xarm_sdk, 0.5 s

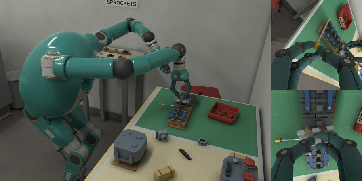R 657 0 87, 17 -1 -99, 98 -5 17, 4, tips 0 -11 145, 12 12 147, -12 8 146. L 545 220 122, 61 -35 -71, 36 -67 65, 0, tips 0 8 145, 12 -13 146, -12 2 144. Base. Camera 740 -1138 675, -24 86 -45, 96 29 2
right.set_servo_cartesian([656.6, -0.3, 86.9, 170.4, 0.1, 87.0])
right.set_gripper_position(27)
right.move_thumb(0.0, -11.4, 145.1)
right.move_index(11.5, 11.9, 147.0)
right.move_middle(-11.5, 7.5, 145.9)
left.set_servo_cartesian([544.9, 219.9, 122.3, 137.5, -16.6, 43.1])
left.set_gripper_position(0)
left.move_thumb(0.0, 8.1, 145.1)
left.move_index(11.5, -13.5, 146.3)
left.move_middle(-11.5, 2.5, 143.8)
base.move(0.0, 0.0, 0.0)

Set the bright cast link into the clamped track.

right.set_servo_cartesian([668.2, -4.5, 81.0, 169.9, 0.1, 84.5])
right.set_gripper_position(0)
right.move_thumb(0.0, -3.8, 141.9)
right.move_index(11.5, 3.3, 143.9)
right.move_middle(-11.5, 3.9, 144.4)
left.set_servo_cartesian([544.7, 219.9, 122.3, 137.5, -16.6, 43.0])
left.move_thumb(0.0, -3.4, 140.2)
left.move_index(11.5, 2.5, 139.3)
left.move_middle(-11.5, 6.8, 141.7)
base.move(0.1, 0.0, 0.0)
